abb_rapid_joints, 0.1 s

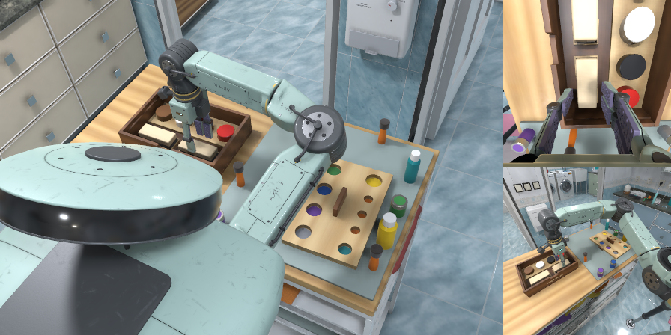R joints 20 111 -81 104 -68 93 -4, 611 272 78, 0 0 -100, 100 -1 0, 48. Torso joints 619. Base. Camera -87 -342 997, 55 36 -75, 48 -88 -8
MoveAbsJ [20.3,110.9,-81.1,103.9,-67.9,93.2,-3.5], vmax, fine, tool0;
g_MoveTo 48.3;
Set_torso [619.3];
Set_base [0.0,0.0,0.0];

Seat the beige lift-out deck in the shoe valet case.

MoveAbsJ [26.7,113.9,-77.0,105.4,-63.7,95.3,2.2], vmax, fine, tool0;
Set_base [-0.2,-0.1,0.0];
